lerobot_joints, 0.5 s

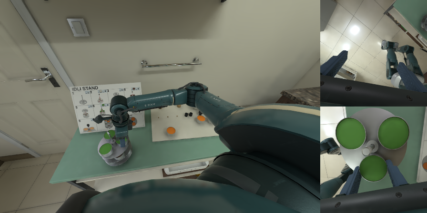R joints 70 30 -83 102 -107 80 -4, 438 -57 134, 4 17 -98, 97 -26 0, 54. L joints 22 135 0 107 138 -100 12, 277 401 502, 0 0 -100, 0 -100 0, 110. Torso joints 420. Base. Head -34 41. Camera 99 -48 596, 62 -42 -66, -56 -83 0
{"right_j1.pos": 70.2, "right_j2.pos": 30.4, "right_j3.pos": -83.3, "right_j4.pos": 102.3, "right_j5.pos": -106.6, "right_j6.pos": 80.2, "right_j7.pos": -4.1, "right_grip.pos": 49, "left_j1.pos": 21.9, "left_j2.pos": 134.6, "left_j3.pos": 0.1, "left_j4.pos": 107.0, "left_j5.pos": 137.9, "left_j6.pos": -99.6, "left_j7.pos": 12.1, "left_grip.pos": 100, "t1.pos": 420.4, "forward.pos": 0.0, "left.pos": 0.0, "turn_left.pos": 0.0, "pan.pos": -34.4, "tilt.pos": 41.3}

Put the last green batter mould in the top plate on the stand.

{"right_j1.pos": 69.7, "right_j2.pos": 30.4, "right_j3.pos": -83.6, "right_j4.pos": 102.1, "right_j5.pos": -107.2, "right_j6.pos": 79.6, "right_j7.pos": -4.2, "right_grip.pos": 59, "left_j1.pos": 21.8, "left_j2.pos": 134.6, "left_j3.pos": 0.1, "left_j4.pos": 106.9, "left_j5.pos": 137.9, "left_j6.pos": -99.6, "left_j7.pos": 12.1, "left_grip.pos": 100, "t1.pos": 420.4, "forward.pos": 0.0, "left.pos": 0.0, "turn_left.pos": 0.0, "pan.pos": -34.3, "tilt.pos": 41.3}
